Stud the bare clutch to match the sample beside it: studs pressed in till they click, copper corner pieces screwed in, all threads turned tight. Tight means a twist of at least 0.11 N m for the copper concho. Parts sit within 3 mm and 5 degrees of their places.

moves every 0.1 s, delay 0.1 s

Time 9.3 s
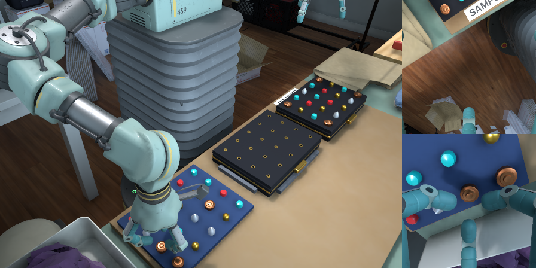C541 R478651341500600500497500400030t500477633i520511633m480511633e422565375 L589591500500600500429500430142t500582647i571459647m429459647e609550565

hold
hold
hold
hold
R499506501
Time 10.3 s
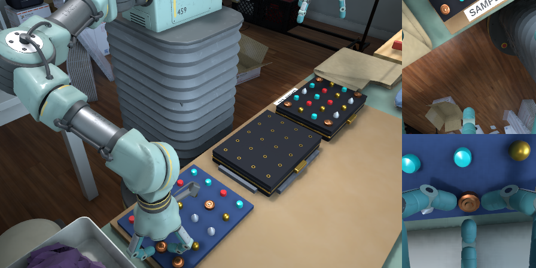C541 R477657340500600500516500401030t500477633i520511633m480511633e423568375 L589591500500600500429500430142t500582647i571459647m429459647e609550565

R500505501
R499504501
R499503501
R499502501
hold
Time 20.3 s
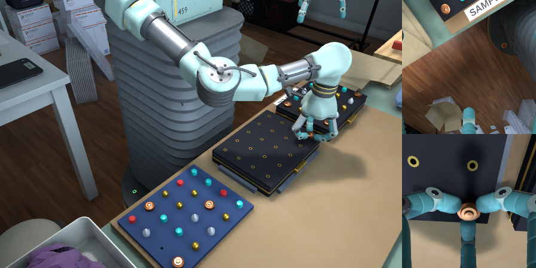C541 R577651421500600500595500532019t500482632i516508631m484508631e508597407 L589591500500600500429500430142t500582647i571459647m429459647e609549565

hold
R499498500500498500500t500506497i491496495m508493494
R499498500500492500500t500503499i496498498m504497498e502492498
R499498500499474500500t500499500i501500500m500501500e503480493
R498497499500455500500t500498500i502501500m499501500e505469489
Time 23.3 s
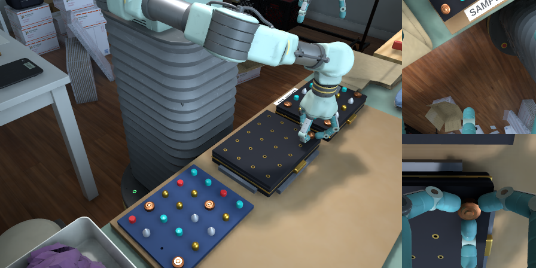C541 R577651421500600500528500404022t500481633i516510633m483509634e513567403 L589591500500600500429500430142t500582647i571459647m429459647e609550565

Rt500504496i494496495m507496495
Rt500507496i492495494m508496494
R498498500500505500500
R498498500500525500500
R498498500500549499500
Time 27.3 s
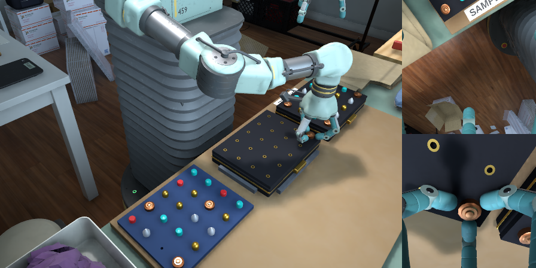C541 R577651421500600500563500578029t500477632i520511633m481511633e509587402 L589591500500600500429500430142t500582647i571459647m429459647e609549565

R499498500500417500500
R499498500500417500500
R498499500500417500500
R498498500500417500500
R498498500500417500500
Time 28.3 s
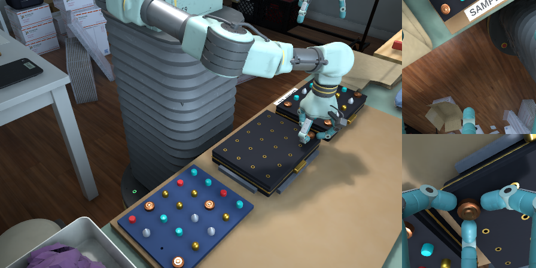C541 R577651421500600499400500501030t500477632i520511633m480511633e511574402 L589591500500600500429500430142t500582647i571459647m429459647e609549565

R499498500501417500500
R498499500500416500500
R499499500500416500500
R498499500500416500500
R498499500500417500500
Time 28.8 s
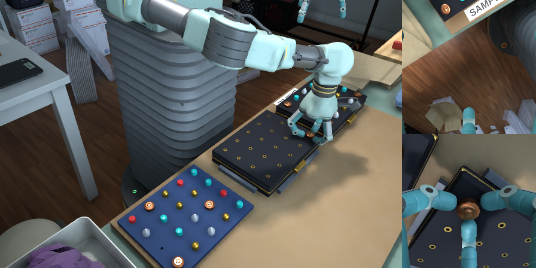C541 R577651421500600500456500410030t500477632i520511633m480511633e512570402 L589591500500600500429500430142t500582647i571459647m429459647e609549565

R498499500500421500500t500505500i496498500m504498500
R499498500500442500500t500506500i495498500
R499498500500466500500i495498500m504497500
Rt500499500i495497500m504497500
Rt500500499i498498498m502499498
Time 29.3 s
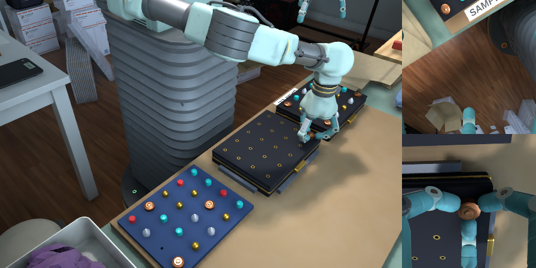C541 R577651421500600500527500404022t500481633i516510633m483509633e513567403 L589591500500600500429500430142t500582647i571459647m429459647e609549565

Rt500504497i494496495m507497495
R498499500t500508495i490494492m511495492
Rt500509495i489493492m511495493
R498498500500504500500
R498498500500525500500
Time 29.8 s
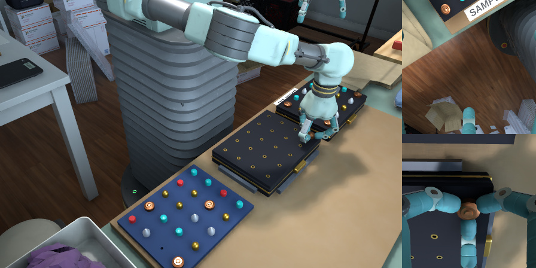C541 R577651421500600500527500404019t500481632i515509632m485508632e513567403 L589591500500600500429500430142t500582647i571459647m429459647e609549565

R498498500500549500500
R498498500500569499500e499513499
R498498500500578499500
R499498500500581499500
R499498500500583500500
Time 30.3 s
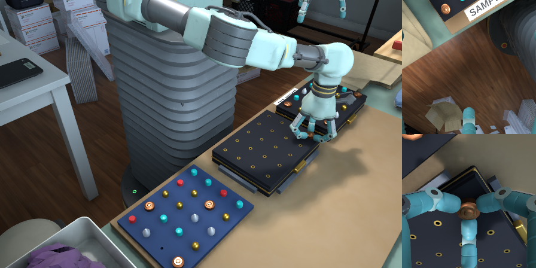C541 R577651421500600500448500414019t500481632i515508632m485509632e512571402 L589591500500600500429500430142t500582647i571459647m429459647e609549565

R499498500500583500500
R499498500500583500500
R498498500500583500500
R498498500500584500500
R498498500500584500500
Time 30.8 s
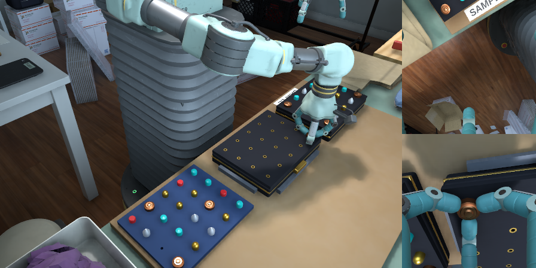C541 R577651421500600500400500509019t500482632i515508632m485509632e511575401 L589591500500600500429500430142t500582647i571459647m429459647e609549565

R498498500500584500500
R498498500500583500500e498517502
R498498500500583500500m509493494
R498498500500583500500
R498498500500583500500
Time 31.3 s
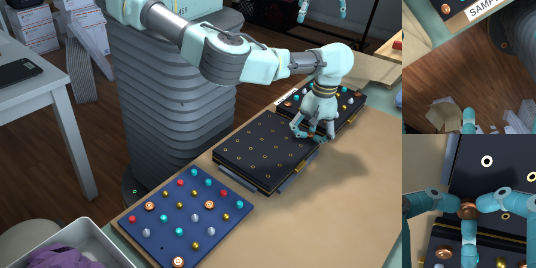C541 R577651421500600500465500594019t500482632i515508632m485509632e510581401 L589591500500600500429500430142t500582647i571459647m429459647e609549565

R498498500500583500500
R498498500500584500500
R498498500500584500500
R498498500500584500500
R498498500500583500500e499520508
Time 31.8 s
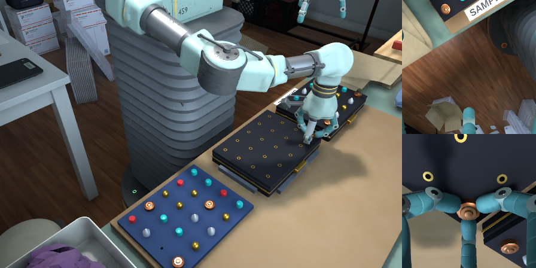C541 R577651421500600500569500572019t500482632i515509632m485509632e509587402 L589591500500600500429500430142t500582647i571459647m429459647e609549565

R498498500500579500500
R498498500500558500500
R498498500500534500500
R498498500500515500500
hold
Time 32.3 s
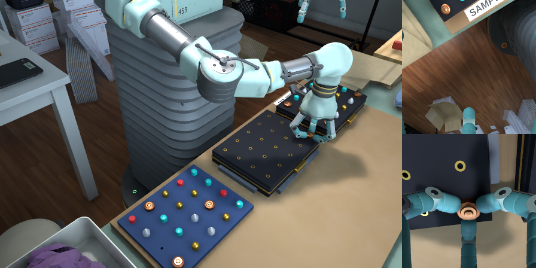C541 R577651421500600500600500508019t500482632i515509632m485508632e508592404 L589591500500600500429500430142t500582647i571459647m429459647e609549565

hold
hold
R498498500500497500500t500505497i492495495m507495495
R498498500500491500500t500502499i497498498m503498498
R498498500500472500500t500499500i501500500m499500500
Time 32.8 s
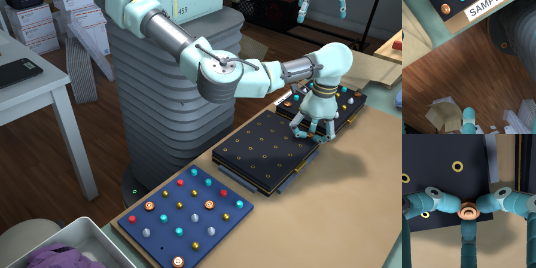C541 R577651421500600500600500508020t500481632i515509632m485508632e508592404 L589591500500600500429500430142t500582647i571459647m429459647e609549565

R498498499500452500500t500498500i502501500m498501500
R498498499500435500500t500497500i503501500m497502500
R498498500500425500500t500496500
R499498500500420499500t500498500i502501499
R499498500501418500500m499501500
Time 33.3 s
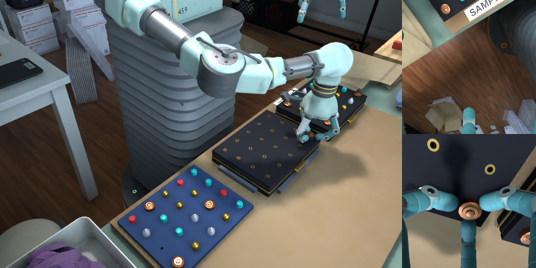C541 R577651421500600500563500577028t500477632i519511633m481510632e509586402 L589591500500600500429500430142t500582647i571459647m429459647e609549565

R499498500501418500500m499501500
R499498500500418500500t500499500i501501500
R499498501500418500500
R498499501500418500500e503490501
R498499500500418500500
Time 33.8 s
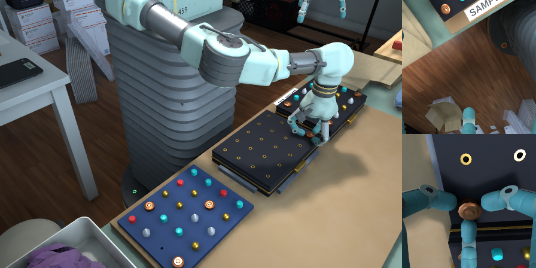C541 R577651421500600500459500591030t500477632i520512632m480511632e510579402 L589591500500600500429500430142t500582647i571459647m429459647e609549565

R498499500500418500500
R498498499500418500500
R499498500501417500500
R499498500501417500500
R499498500500418500500
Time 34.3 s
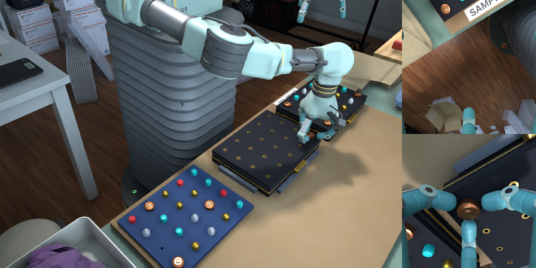C541 R577651421499600500400499504030t500476632i520512632m480511632e511575402 L589591500500600500429500430142t500582647i571459647m429459647e609549565

R498499500500418499500
R498499500500418499500
R498499500500417500500
R499498500500422500500t500504500i497498500m503498500
R499499501500442500500t500505500m504498500
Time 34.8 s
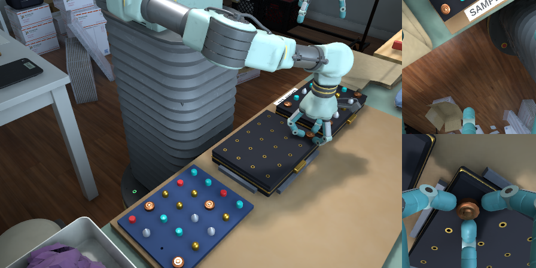C541 R577651421500600500452500413029t500477632i520512632m481511632e512570402 L589591500500600500429500430142t500582647i571459647m429459647e609549565

Ri496498500
Rt500504500i496498500m504498500
R498498500500495500500t500498500i496498500m500501500
Rt500499500i501500500m501500500
Rt500502498i497498497m505497497
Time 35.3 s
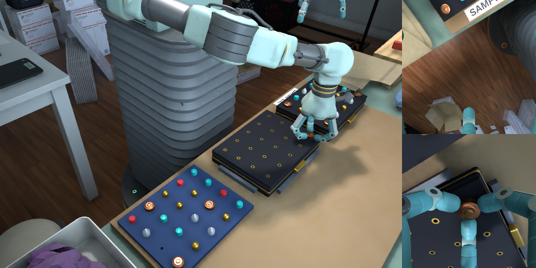C541 R577651421500600500479500402023t500479632i516509633m483510633e512569402 L589591500500600500429500430142t500582647i571459647m429459647e609549565

R498499500t500506497i493496495m509495495
R498499500500504500500i493496496m507496495
R499498500500524500500i493496496m508496495
R499498500500547500500
R499498500500566500500e498512500
R499498500500575500500
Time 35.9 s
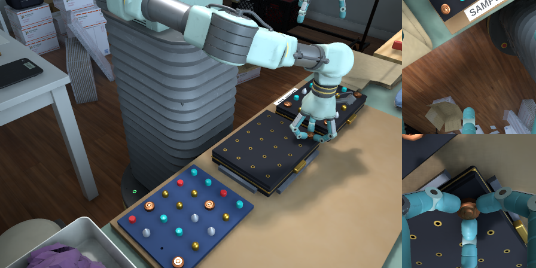C541 R577651421500600500453500412020t500481632i516508631m485509632e512570402 L589591500500600500429500430142t500582647i571459647m429459647e609549565

R499498500500579500500t500505497i492497496m507495495
R498498500500580500500t500506497i491496495m508494494
R498498500500580500500t500507496i490495494m510493493
R498498500500580500500
R498498500500580500500i490495494
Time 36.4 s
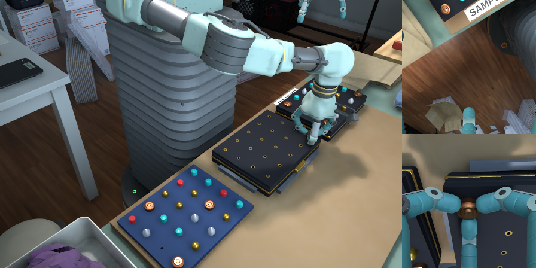C541 R577651421500600500400500497019t500482632i515508631m485509632e511575401 L589591500500600500429500430142t500582647i571459647m429459647e609549565

R499498500499580500500
R498498500499580500500e499517503
R498498500500580500500
R498498500500580500500
R498498500500580500500
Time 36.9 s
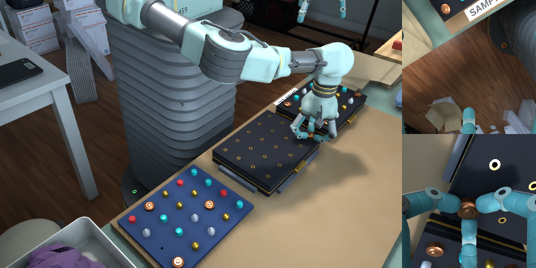C541 R577651421500600500450500587019t500481632i515508632m485509632e510580401 L589591500500600500429500430142t500582647i571459647m429459647e609549565

R498498500500580500500
R498498500500580500500
R498498500500580500500
R498498500500580500500
R498499500500580500500
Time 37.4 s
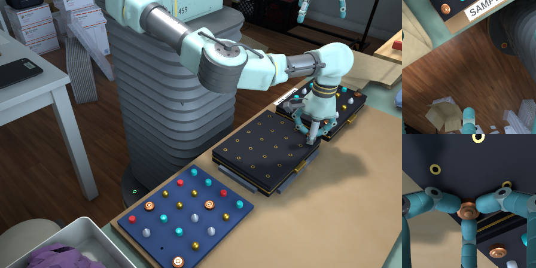C541 R577651421500600500553500585019t500482632i515508632m485509632e509586403 L589591500500600500429500430142t500582647i571459647m429459647e609549565

R498498499500577500500
R498498499500557500500i488497493m509491492
hold
Ri487500494m507486492
hold
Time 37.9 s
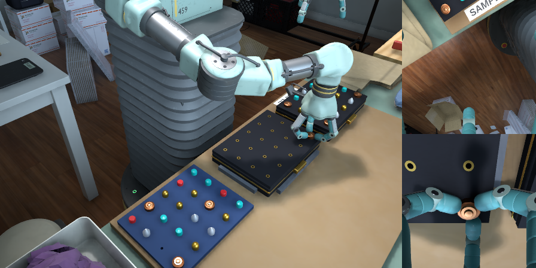C541 R577651421500600500598500522020t500482631i517506632m487513632e508590404 L589591500500600500429500430142t500582647i571459647m429459647e609549565

hold
R498499500500499500500i487501493m506485492
hold
hold
hold
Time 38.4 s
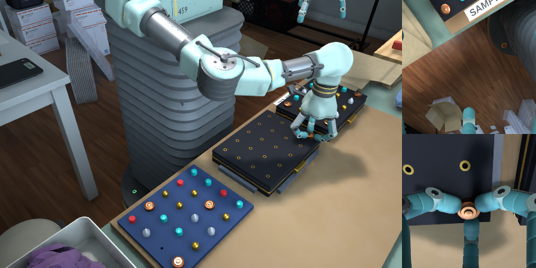C541 R577651421500600500598500520019t500482631i515508631m485511632e508590404 L589591500500600500429500430142t500582647i571459647m429459647e609549565

hold
Rt500503498i494499497m505494496
R497497499t500501500i500499500m501500500
R495488498t500498500i501500500m499501500
R489478495499497499500t500497500i503501500m497501500
R473476486500479499500t500496500i503502500m496501500
R454481477500459499500t500497500i503502500
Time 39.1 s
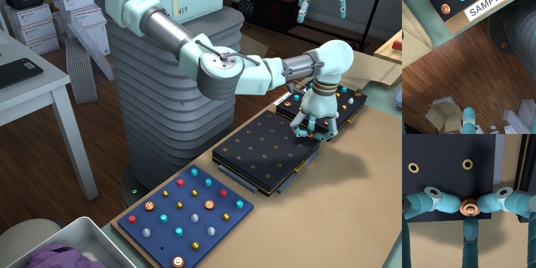C541 R575647420500600500598500522023t500480631i517509632m484511633e506588400 L589591500500600500429500430142t500582647i571459647m429459647e609549565

R439489468500442500500t500498501i503502501m497501500
R432495465500434501500m498500500
R430497464500432501500t500499501
R429499464500431501500
R429499464500431501500
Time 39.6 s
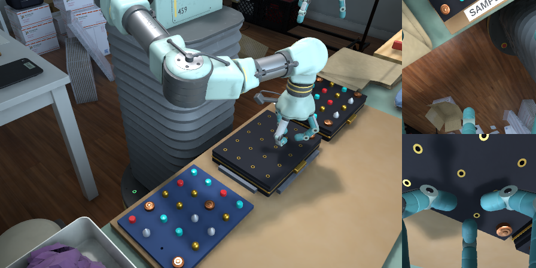C541 R552644409501600500554500584030t500477633i520511632m480512633e483580382 L589591500500600500429500430142t500582647i571459647m429459647e609549565

R429499464500430501500
R430498463500430500500
R430498463501431501500
R429499463501431501500
R429499464500431501500
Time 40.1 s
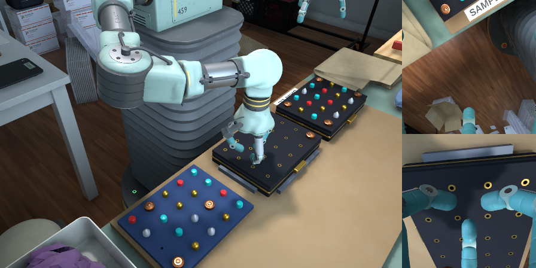C541 R525644395500600500464500593030t500477633i520511632m480512633e456571373 L589591500500600500429500430142t500582647i571459647m429459647e609549565

R429499464500430500500
R430499464500430500500
R430499464500430500500
R431499464500430500500
R435499466500430500500
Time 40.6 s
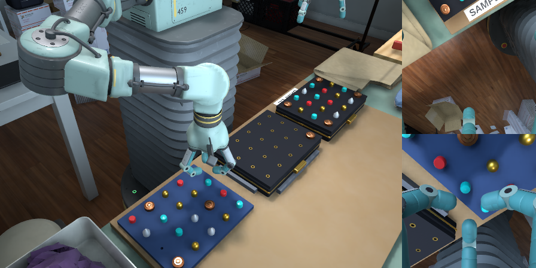C541 R497644381500600500404500527030t500477633i520511632m480512633e427564374 L589591500500600500429500430142t500582647i571459647m429459647e609549565

R440500469500430501500
R447503473500430501500
R454507477500430500500
R463511481500430500500
R471515486500430500500e483499507 Le501501498
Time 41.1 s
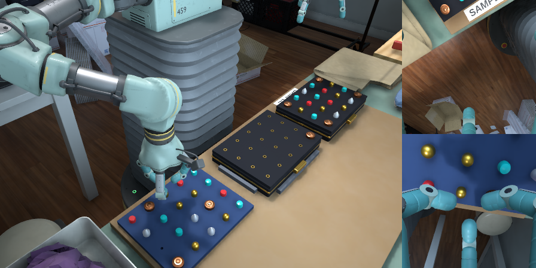C541 R475645370500600500421500438030t500477633i520511632m480512633e408562380 L589591500500600500429500430142t500582647i571459647m429459647e609549565

R480515490499430500500e493499504
R487514494499434500500e497499501
R493509497500451500500e500500499
R496505499500471500500e502500499
hold
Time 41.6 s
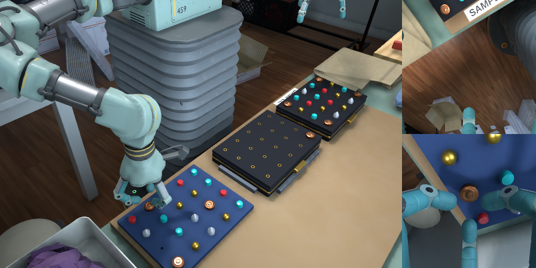C541 R468651367500600500494500400030t500477633i520511632m480512633e405562381 L589591500500600500429500430142t500582647i571459647m429459647e609550565

hold
hold
hold
R501506502
R501514502
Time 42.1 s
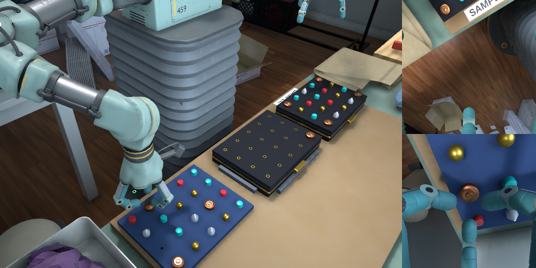C541 R468652367500600500500500400030t500477633i520511632m480512633e406562381 L589591500500600500429500430142t500582647i571459647m429459647e609549565

R501517502
R501516502
R500511501
R500508501t500505500i497498500m504497500
R499505501i496498500
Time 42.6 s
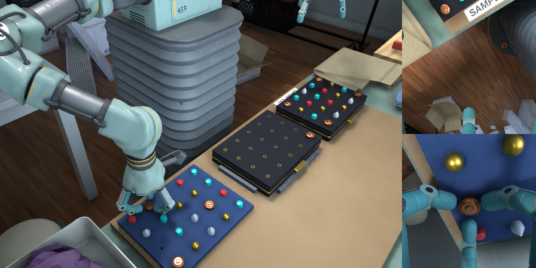C541 R468658367500600500500500400029t500478633i520511632m480512633e408564380 L589591500500600500429500430142t500582647i571459647m429459647e609549565

Rt500505500i496498500m504497500
R499501501t500504500i496498500m505497500
R500501501t500499499i499499499m501499499
Rt500501498i497498497m504498497
Rt500503497i494496496m506497496
Rt500505497i493496496m507496496
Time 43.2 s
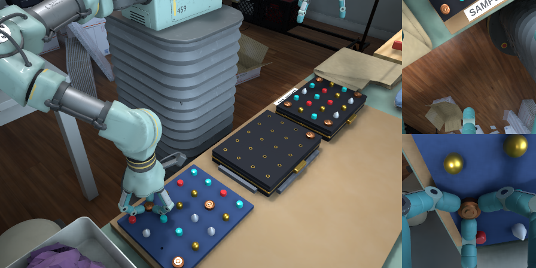C541 R468659367500600500500500400021t500481632i516509632m484509632e408564380 L589591500500600500429500430142t500582647i571459647m429459647e609549565

R499500501t500504498
Rm506497497
hold
R499499501i495497497
R499497501t500503499i496498498m505498498
R499494501t500502499m504498498
R499490501
R500484501t500502499i497498498m503498498
R501475502
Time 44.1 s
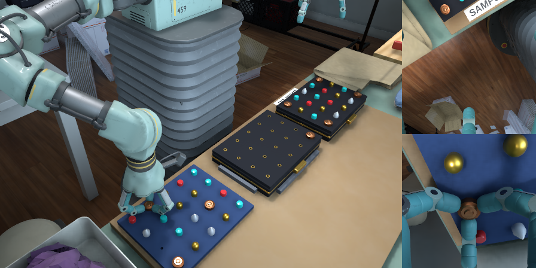C541 R468658367500600500500500400021t500481632i516509632m484509632e407564380 L589591500500600500429500430142t500582647i571459647m429459647e609549565

R503467504500499500500i497498499m503499499
R513462515500493500500t500502499
R526463527500487500500
R539472539500481500500e535484488
R547483547500479500500e549486484
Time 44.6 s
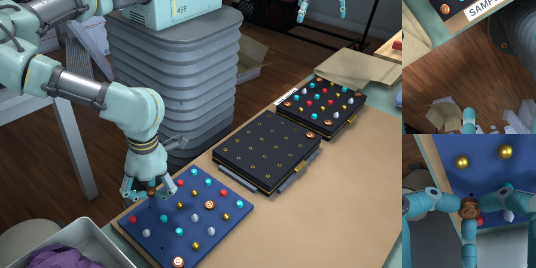C541 R473645372500600500508500400021t500481632i517509632m484509632e409559379 L589591500500600500429500430142t500582647i571459647m429459647e609549565

R550492551500478501500t500501499m502498498
R551496553500478500500
R551499554500478500500
R551499554500477500500
R552499554500477500500
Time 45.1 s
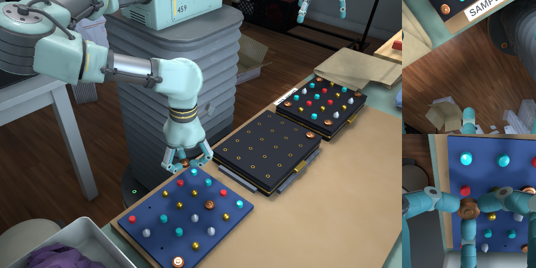C541 R494643390500600500537500407021t500480632i516509632m484508632e434556373 L589591500500600500429500430142t500582647i571459647m429459647e609549565

R552499554500477499500
R552499554501478499500
R552499554501478499500
R552499554501478500500
R552499554500478500500
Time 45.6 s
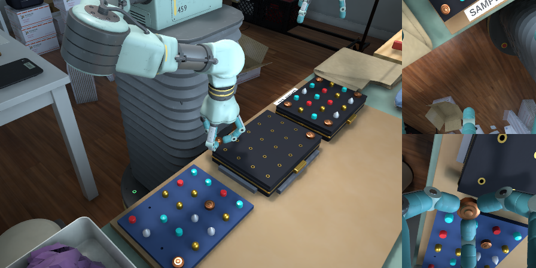C541 R515643410500600500563500423021t500480632i516509632m484508632e465557374 L589591500500600500429500430142t500582647i571459647m429459647e609549565

R551499554500478500500
R551499553500478499500
R548498550500477499500
R545498546501477499500
R539499541501477500500
